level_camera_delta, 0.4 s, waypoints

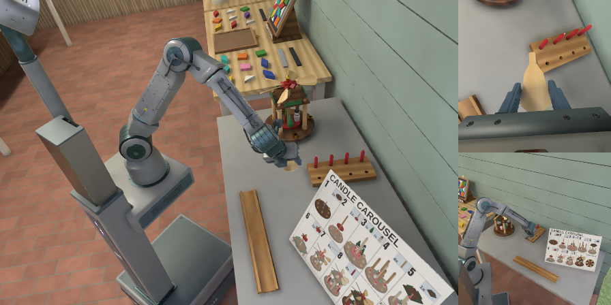R 99 860 849, 39 86 34, 91 -31 -27, 46. Base. Camera 1027, -10 67 73, 99 14 0

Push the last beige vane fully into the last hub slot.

R551463630498450486490 B500500500
